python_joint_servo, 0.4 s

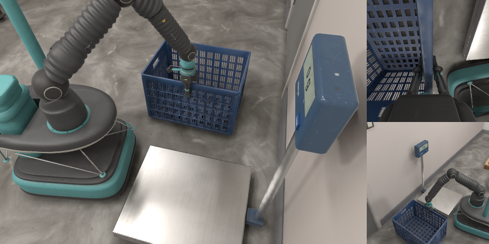R joints -31 46 104 -3 32 47, 531 282 269, -1 -3 -100, -22 -97 3, 10. Torso joints 90. Camera 625 -667 1164, -9 64 -76, 100 9 -3
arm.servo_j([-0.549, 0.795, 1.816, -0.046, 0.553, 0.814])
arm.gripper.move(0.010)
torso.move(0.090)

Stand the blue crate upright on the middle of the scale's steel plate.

arm.servo_j([-0.576, 0.652, 1.737, -0.163, 0.887, 0.913])
arm.gripper.move(0.000)
torso.move(0.091)
